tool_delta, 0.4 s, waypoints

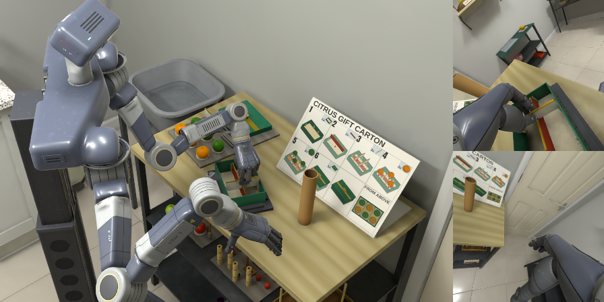R 69 1094 913, 0 100 0, 99 0 15, 96, tips 15 -12 123, 21 106 124, 4 106 125, -13 107 122, -28 104 102. L 63 1355 1431, 0 100 -4, -33 4 94, 0, tips 16 -40 125, 24 -53 126, 7 -54 125, -10 -43 56, -22 -42 51. Base. Camera 2335, 0 65 76, 100 0 0

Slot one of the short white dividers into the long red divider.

R500500500500500500500 L500501513501499500501t504475488i496513494m499512493r500501500l500500500 B500500500
